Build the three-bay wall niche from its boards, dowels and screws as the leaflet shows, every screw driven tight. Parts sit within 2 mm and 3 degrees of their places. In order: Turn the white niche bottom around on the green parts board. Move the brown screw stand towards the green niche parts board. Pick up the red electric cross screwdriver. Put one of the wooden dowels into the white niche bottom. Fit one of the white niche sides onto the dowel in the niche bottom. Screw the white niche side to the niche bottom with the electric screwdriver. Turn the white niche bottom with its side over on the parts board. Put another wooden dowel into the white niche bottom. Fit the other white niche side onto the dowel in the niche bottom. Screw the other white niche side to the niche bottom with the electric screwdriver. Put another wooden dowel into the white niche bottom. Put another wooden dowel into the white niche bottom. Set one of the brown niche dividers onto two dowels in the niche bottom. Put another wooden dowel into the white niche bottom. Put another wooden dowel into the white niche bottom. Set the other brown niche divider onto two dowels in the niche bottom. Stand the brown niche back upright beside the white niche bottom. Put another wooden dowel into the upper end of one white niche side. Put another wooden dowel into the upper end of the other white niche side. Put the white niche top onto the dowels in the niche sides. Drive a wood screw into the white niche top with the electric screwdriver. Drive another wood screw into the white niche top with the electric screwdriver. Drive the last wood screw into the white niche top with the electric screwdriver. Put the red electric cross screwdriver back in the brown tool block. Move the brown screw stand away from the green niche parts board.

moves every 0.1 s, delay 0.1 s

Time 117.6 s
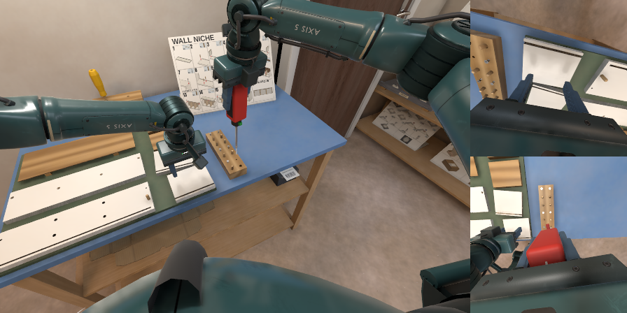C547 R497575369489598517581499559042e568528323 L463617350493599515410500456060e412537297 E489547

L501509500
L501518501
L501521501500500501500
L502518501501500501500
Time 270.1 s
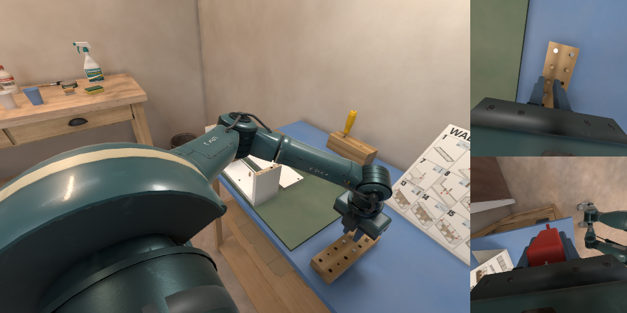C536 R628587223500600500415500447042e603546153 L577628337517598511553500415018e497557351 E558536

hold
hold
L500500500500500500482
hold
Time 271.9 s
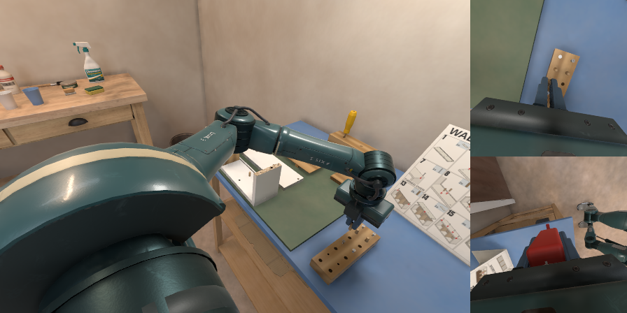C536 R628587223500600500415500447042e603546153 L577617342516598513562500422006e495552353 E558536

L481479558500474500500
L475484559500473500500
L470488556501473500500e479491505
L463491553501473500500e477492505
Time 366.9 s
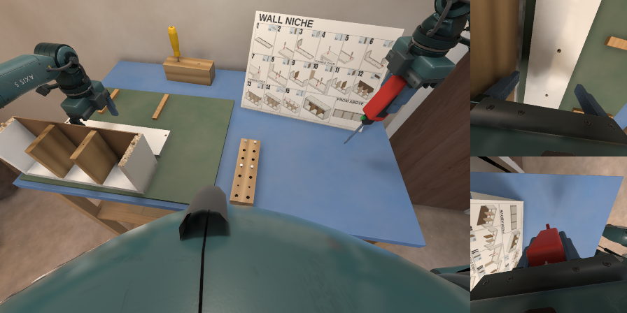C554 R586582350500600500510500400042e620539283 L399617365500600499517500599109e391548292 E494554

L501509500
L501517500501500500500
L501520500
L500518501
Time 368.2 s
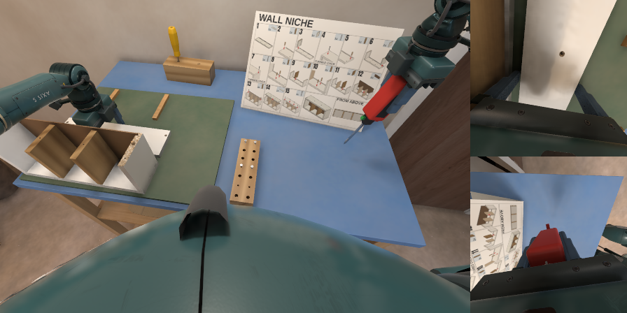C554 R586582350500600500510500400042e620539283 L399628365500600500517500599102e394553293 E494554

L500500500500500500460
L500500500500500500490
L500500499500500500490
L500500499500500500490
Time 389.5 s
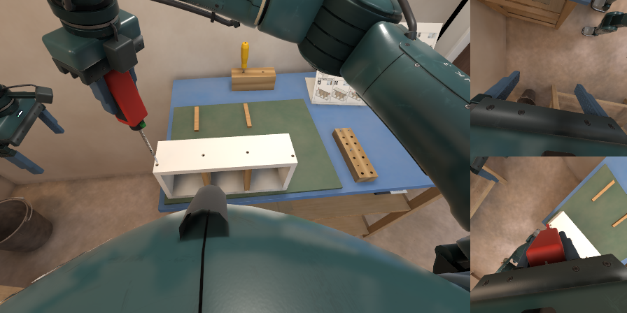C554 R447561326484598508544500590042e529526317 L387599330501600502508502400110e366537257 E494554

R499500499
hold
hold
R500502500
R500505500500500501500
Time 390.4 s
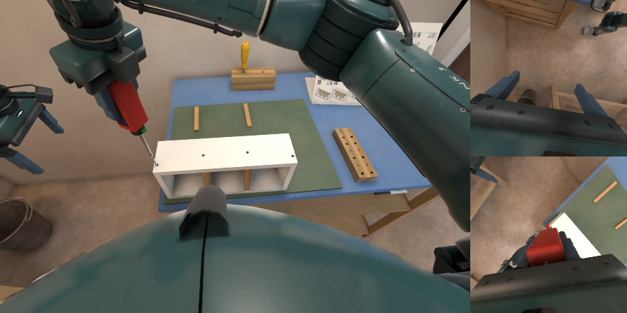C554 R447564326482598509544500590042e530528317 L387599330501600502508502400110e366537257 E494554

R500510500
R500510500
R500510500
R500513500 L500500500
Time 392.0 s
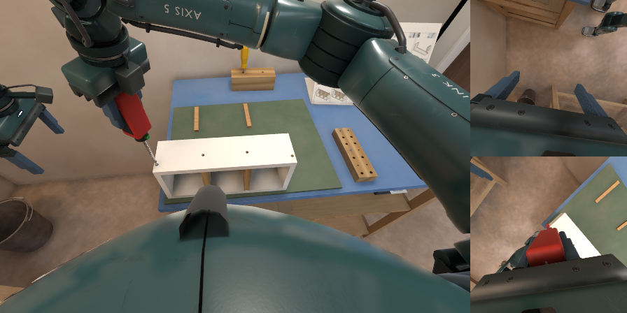C554 R447569326482598509543499590042e530531318 L387599330501600502508502400110e366537257 E494554

R500513501
R500513501
hold
R499513501
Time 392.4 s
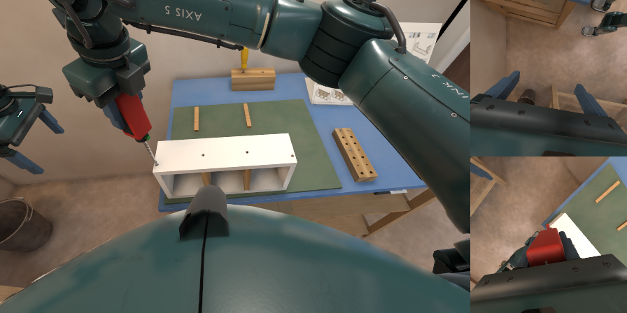C554 R447570326482598509543499590042e530531318 L387599330501600502508502400110e366537257 E494554

hold
hold
R500513501
hold
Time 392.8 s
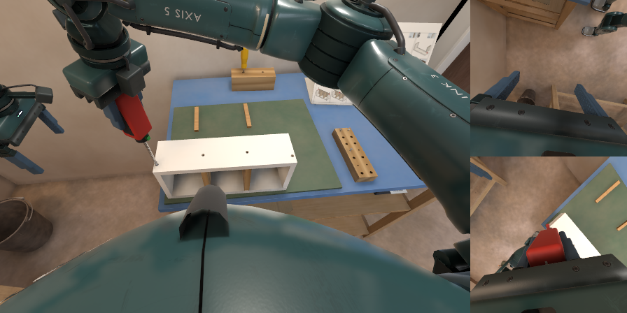C554 R447570326482598509543499590042e530531318 L387599330501600502508502400110e366537257 E494554

hold
hold
R499512501
R499512501
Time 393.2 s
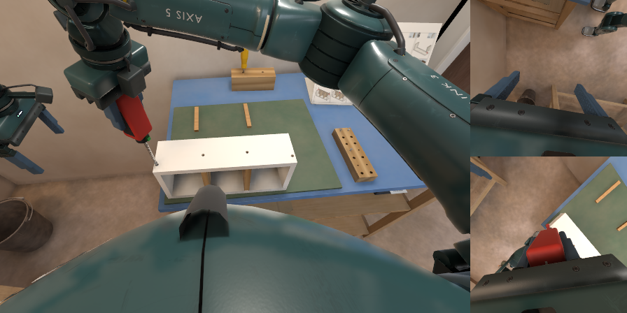C554 R447570326482598509543499590042e530531318 L387599330501600502508502400110e366537257 E494554

R500512501
R500512501
hold
R499512501
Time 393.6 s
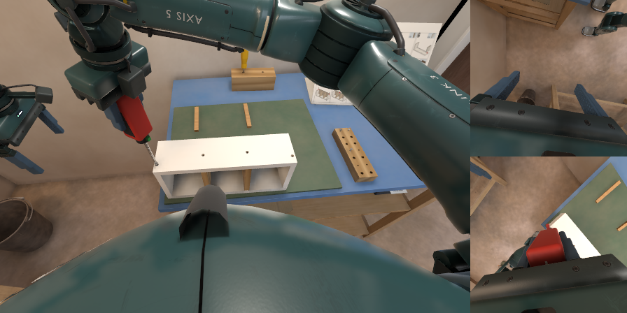C554 R447571326482598509543499590042e530532318 L387599330501600502508502400110e366537257 E494554

hold
R500512501
R500512501
hold
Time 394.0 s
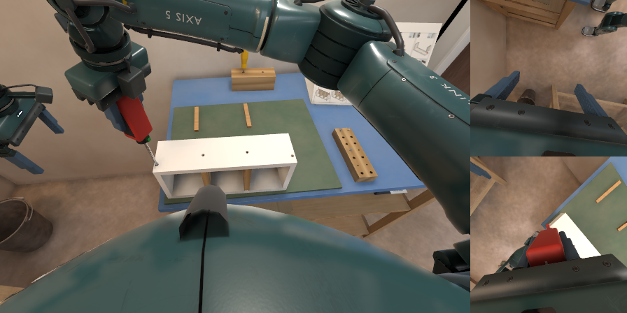C554 R447571326482598509542499591042e530532318 L387599330501600502508502400110e366537257 E494554

hold
R499512501
hold
R500512501499502500500
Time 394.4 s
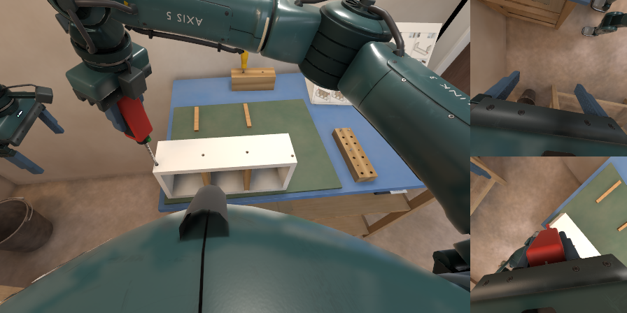C554 R447571326482598509543499591042e530532318 L387599330501600502508502400110e366537257 E494554

R500512501
hold
R499512501
R499513501
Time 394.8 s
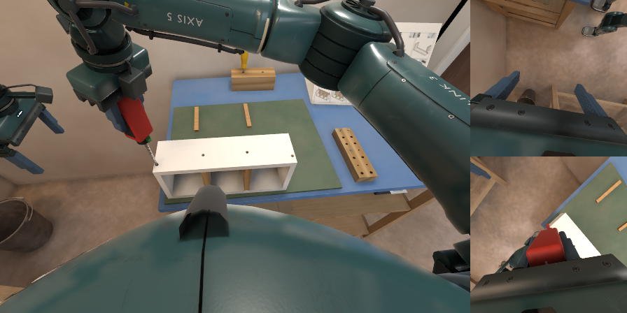C554 R447572326482598509543499590042e530532318 L387599330501600502508502400110e366537257 E494554

hold
hold
hold
R500513501
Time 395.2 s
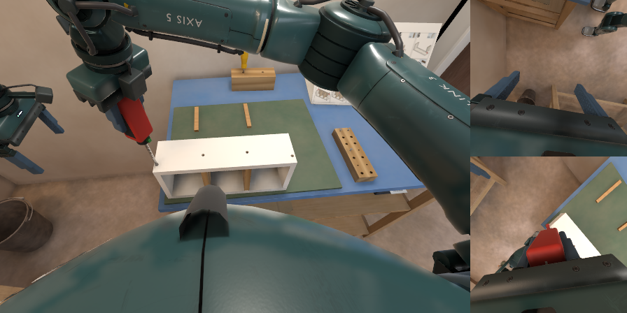C554 R447572326482598509543499590042e530532318 L387599330501600502508502400110e366537257 E494554

hold
hold
R499513501
hold
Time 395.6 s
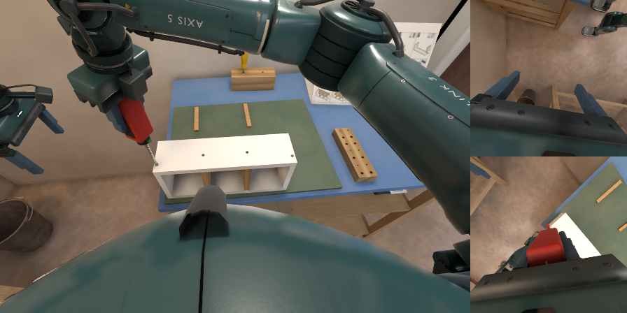C554 R447572326482598509543499590042e530532318 L387599330501600502508502400110e366537257 E494554

R499513501
hold
R500513501
hold
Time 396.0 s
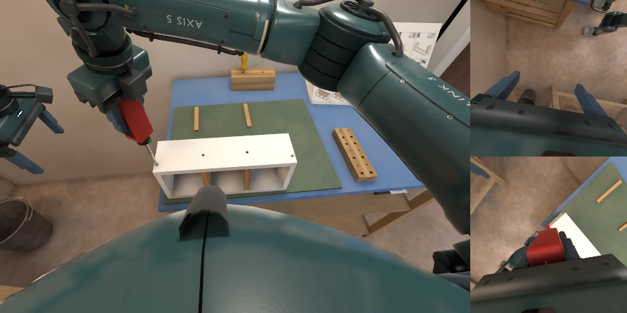C554 R447572326482598509543499590042e530532318 L387599330501600502508502400110e366537257 E494554

R500513501
R499513501
R499514501
hold
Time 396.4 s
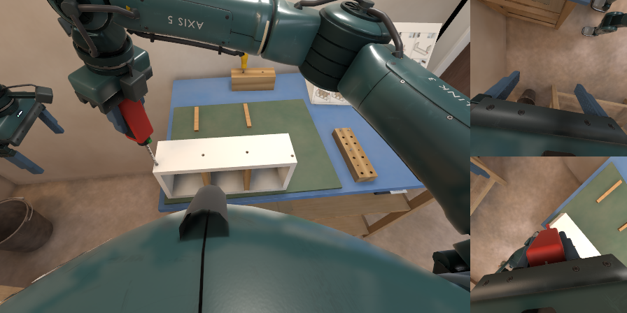C554 R447572327482598509543499590042e530533318 L387599330501600502508502400110e366537257 E494554

hold
hold
R500514501
hold
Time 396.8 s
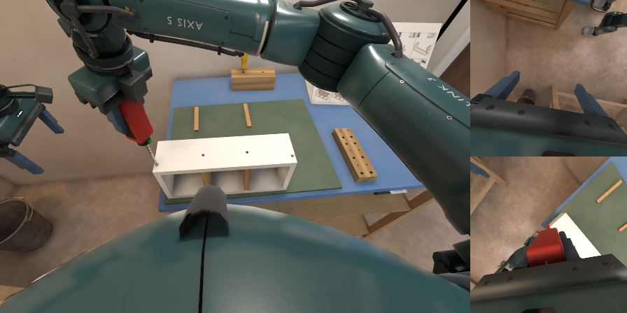C554 R447573326482598509542499591042e530533318 L387599330501600502508502400110e366537257 E494554

hold
R499514502
R499515502
hold
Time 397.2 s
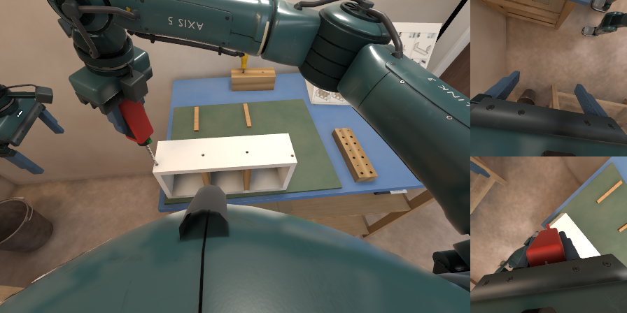C554 R447573327482598509542499591042e530533318 L387599330501600502508502400110e365537257 E494554

hold
hold
R500516501
hold
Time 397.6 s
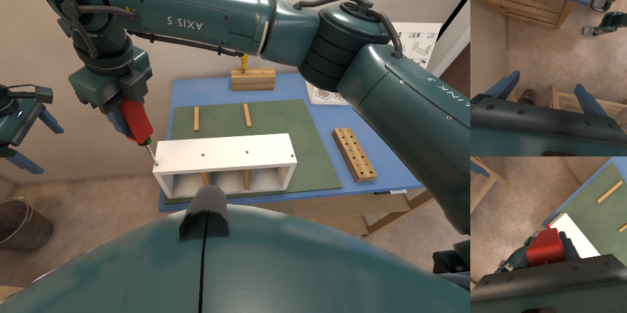C554 R447573327482598509541499591042e530533318 L387599330501600502508502400110e365537257 E494554

R499516502
hold
hold
hold
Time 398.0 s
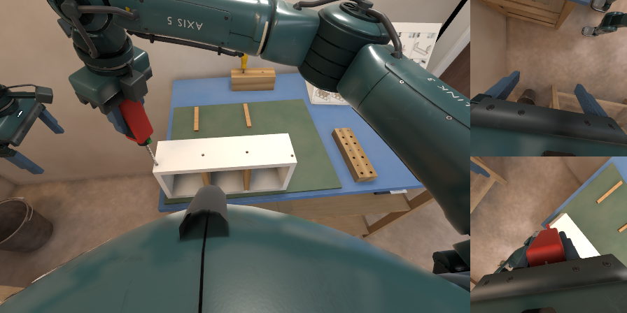C554 R447573327482598509541499591042e530533318 L387599330501600502508502400110e365537257 E494554

R500504501
R501492502499504500500
R505481507498507500500
R512473512499510499500
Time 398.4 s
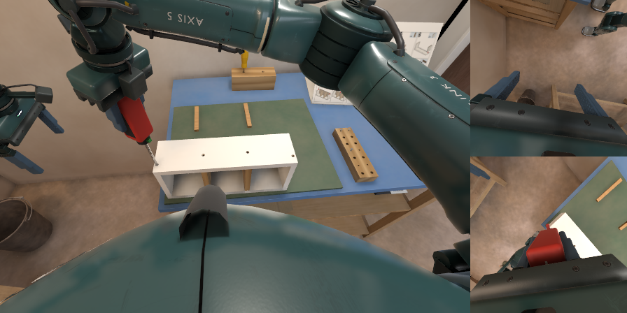C554 R447571326483598508545501589042e531532317 L387599330502600501508501400110e366537256 E494554

R526478524499514499500e516492504
R538488535498516499500
R547496540498517499500
R549498538498517499500
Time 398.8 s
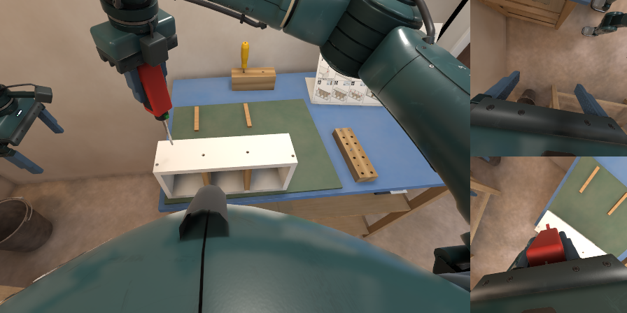C554 R460563338486599509563502578042e537528319 L387599330501600502508502400110e366537256 E494554

R551499535499516499500
R552501532499515499500
R554504529499515499500
R556505527499515499500
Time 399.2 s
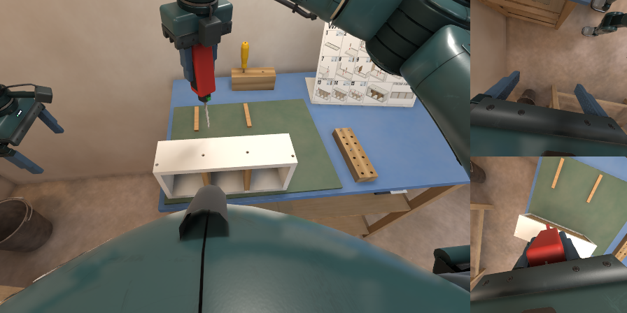C554 R485564355490599510581502558042e558529321 L387599330502600502508502400110e366537257 E494554

R556505523499515499500
R557506521500515499500
R557507519500515499500
R558507516499515499500
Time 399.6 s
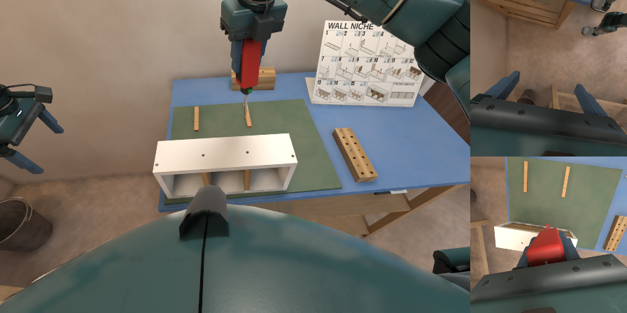C554 R510567364493599512592502538042e575532318 L387599330502600502508502400110e366537257 E494554

R559508513499515499500
R559509510500514499500
R560510508500514499500
R561511506500515499500
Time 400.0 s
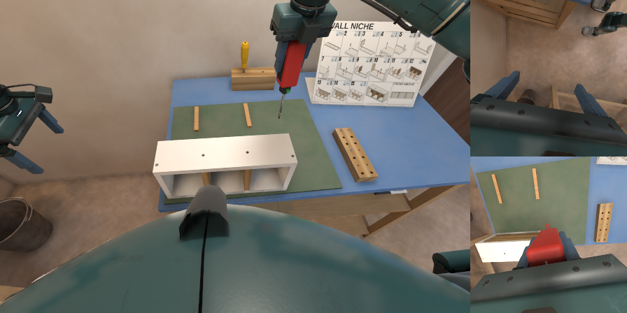C554 R536571369497599512599501517042e591534312 L387599330502600502508502400110e366537257 E494554

R559512503501514499500
R559513500501514499500
R559514498500515500500
R558516495500515500500
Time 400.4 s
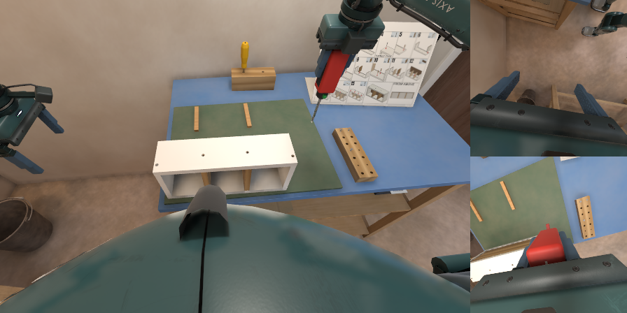C554 R558576369500599514600500498042e601536305 L387599330502600502508502400110e366537257 E494554

R558518493501514499500
R557520491501514499500
R555524488501515500500
R549527487501516500500
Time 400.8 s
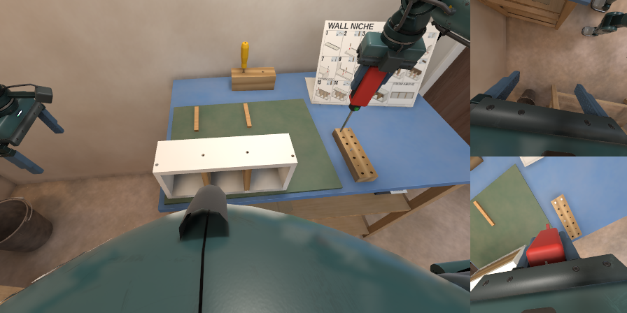C554 R583585366503599514597500477042e613539293 L387599330501600502508502400110e366537257 E494554

R537529489501514499500
R522527493501511499500
R510517496
R503505498500502500500
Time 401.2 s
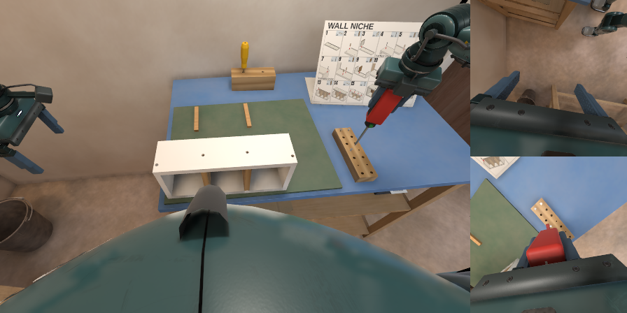C554 R597597362506599515591500459042e619541284 L387599330501600502508502400110e366537257 E494554

hold
hold
R498504500501500499500
R496509501503500498500
R496510500
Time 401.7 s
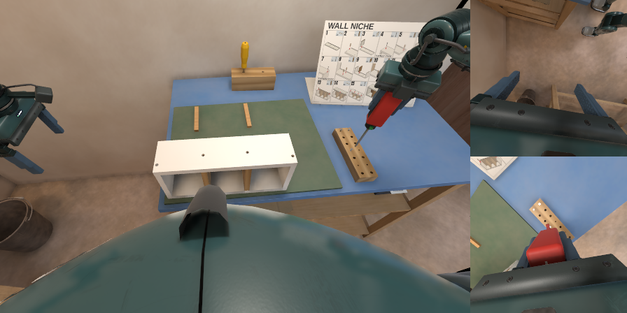C554 R597598362507599516591500458042e620542283 L387599330501600502508502400110e366537257 E494554

R498507500
R500506500
R500505501
R500505500
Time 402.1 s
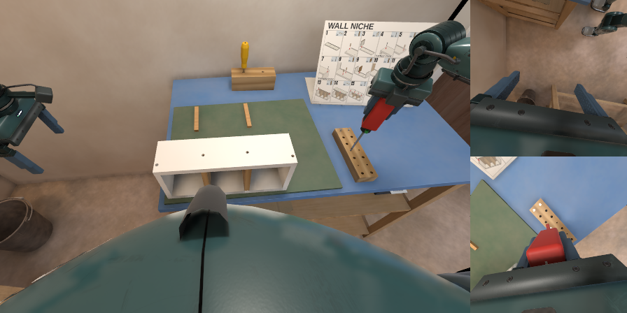C554 R596602362508598518591500458042e620543283 L387599330501600502508502400110e366537257 E494554

hold
hold
hold
hold
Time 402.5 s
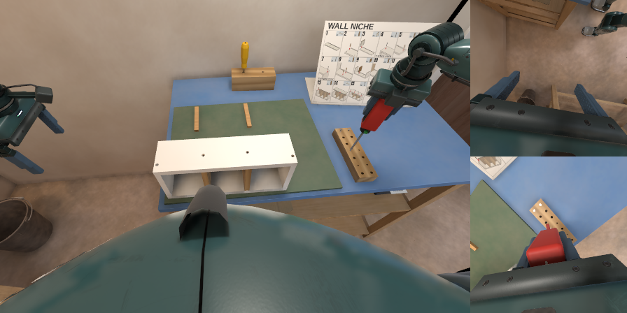C554 R596602363508598518591500458042e620543283 L387599330501600502508502400110e366537257 E494554

hold
hold
hold
R500499499
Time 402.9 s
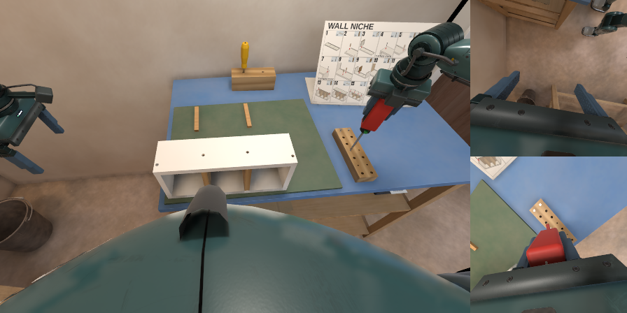C554 R596602363508598518591500458042e620543283 L387599330501600502508502400110e366537257 E494554

R500496499
R500490500
R500485500
R499483499
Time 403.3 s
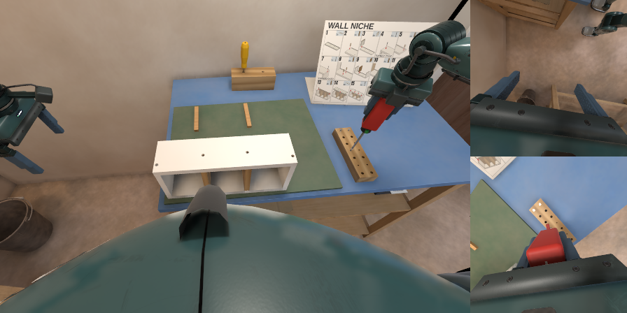C554 R596600362508598517591500458042e620542283 L387599330501600502508501400110e366537257 E494554

R499483499
R500480500
R500478500
R499484500
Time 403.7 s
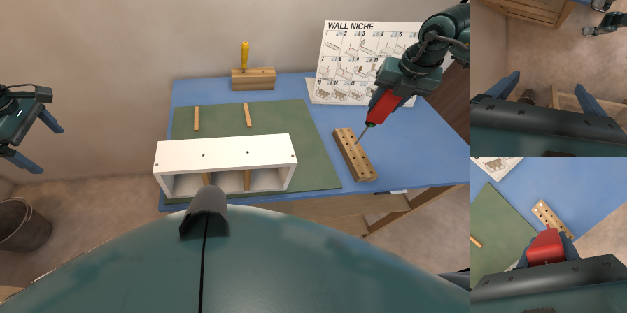C554 R596593362508598518591500458042e620540283 L387599330501600502508501400110e366537257 E494554

hold
hold
hold
R494486502500497501500
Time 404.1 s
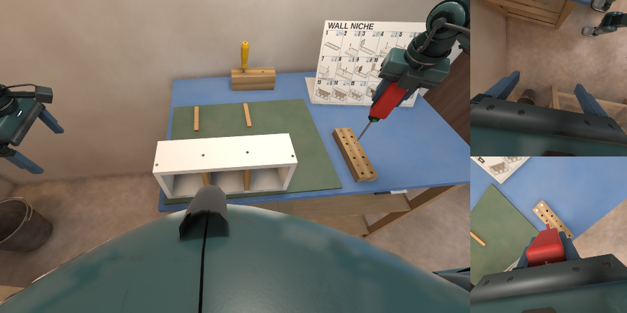C554 R595590362508598518591500458042e620540283 L387599330501600502508501400110e366537257 E494554

R486473506500493502500
R471465513500489502500
R459466517500487503500
R451470517500487503500
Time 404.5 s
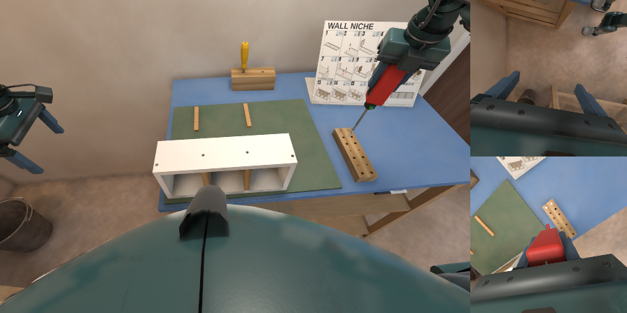C554 R584578367502598518596503472042e615538291 L387599330501600502508502400110e366537257 E494554

R447473515500487503500
R444477511500487502500
R442479508501486502500
R442482505501486502500e473490523
